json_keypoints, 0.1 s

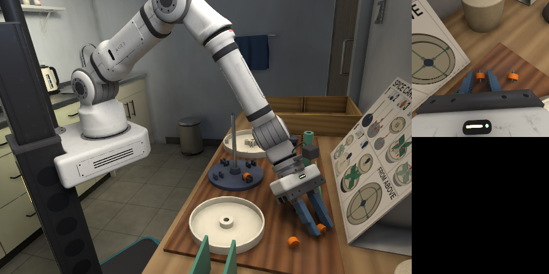R 222 -678 30, -13 -66 -74, -98 19 0, 32. Base. Camera -226 -860 428, 60 71 -38, 74 -67 -8
{"arm": {"points": [237.0, -599.7, 119.2, 247.0, -683.3, 29.9, 196.2, -673.4, 29.9]}, "base": [0.0, 0.0, 0.000]}

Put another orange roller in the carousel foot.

{"arm": {"points": [236.9, -599.8, 116.5, 247.1, -683.5, 27.2, 196.3, -673.6, 27.2]}, "base": [0.1, 0.0, 0.000]}
